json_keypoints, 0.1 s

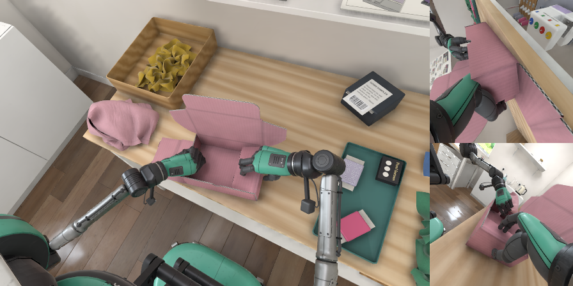R 485 -76 64, -6 36 -93, -17 91 37, 50, tips 15 15 124, 24 80 125, 6 79 125, -10 40 66, -21 39 60. L 487 140 37, 85 22 -47, -22 97 5, 0, tips 16 -39 107, 19 -53 107, 6 -45 62, -10 -43 56, -22 -42 51. Base. Camera 273 -211 776, 32 36 -88, 46 -87 -19
{"right": {"points": [492.6, -119.3, 175.5, 490.8, -107.7, 51.0, 478.8, -43.8, 76.8], "thumb": [14.8, 15.0, 124.4], "index": [23.5, 80.4, 125.4], "middle": [6.2, 79.4, 124.9], "ring": [-9.7, 40.4, 66.1], "little": [-21.4, 39.1, 59.6]}, "left": {"points": [384.7, 113.8, 93.5, 484.9, 150.1, 37.4, 489.3, 130.6, 36.3], "thumb": [16.4, -39.1, 106.9], "index": [19.3, -52.9, 107.2], "middle": [6.5, -45.5, 62.3], "ring": [-9.7, -43.5, 56.3], "little": [-21.9, -42.0, 51.0]}, "base": [0.0, 0.0, 0.000]}

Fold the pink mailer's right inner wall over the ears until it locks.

{"right": {"points": [490.2, -104.4, 171.9, 491.0, -104.6, 48.1, 480.2, -46.2, 63.1], "thumb": [15.7, 21.1, 124.4], "index": [23.6, 78.2, 125.4], "middle": [6.1, 76.5, 125.0], "ring": [-9.7, 40.4, 63.7], "little": [-21.4, 39.1, 57.5]}, "left": {"points": [383.1, 114.8, 83.0, 484.9, 151.7, 30.5, 489.4, 132.3, 29.3], "thumb": [20.4, -60.0, 91.9], "index": [23.3, -34.9, 92.2], "ring": [-9.8, -43.6, 56.1], "little": [-21.6, -42.0, 50.9]}}
